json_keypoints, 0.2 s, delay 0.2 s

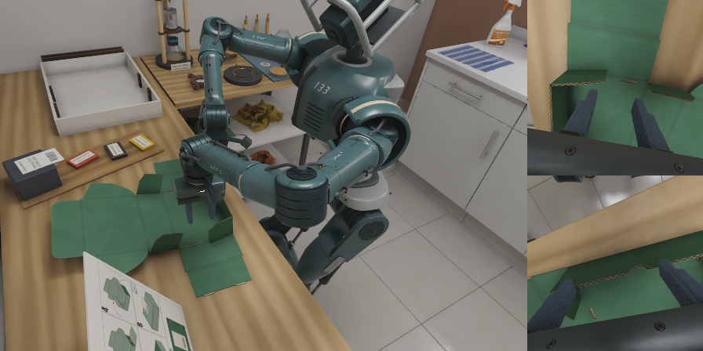R 379 24 908, 1 0 -100, -16 99 0, 104. L 434 183 927, 1 -1 -100, 99 15 0, 44. Base. Camera 453 849 1614, -19 -75 -64, -98 19 7
{"right": {"points": [378.7, 23.8, 1028.0, 389.2, -37.5, 908.2, 369.5, 84.7, 907.8]}, "left": {"points": [433.0, 184.2, 1047.4, 465.1, 188.2, 927.6, 402.3, 178.8, 927.3]}, "base": [0.0, 0.0, 0.000]}

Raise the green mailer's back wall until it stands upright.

{"right": {"points": [379.4, 28.1, 1010.0, 389.4, -38.0, 892.5, 370.7, 84.8, 887.6]}, "left": {"points": [488.0, 199.6, 1061.3, 543.8, 208.0, 941.4, 433.1, 188.6, 941.2]}, "base": [0.0, -0.2, -0.001]}
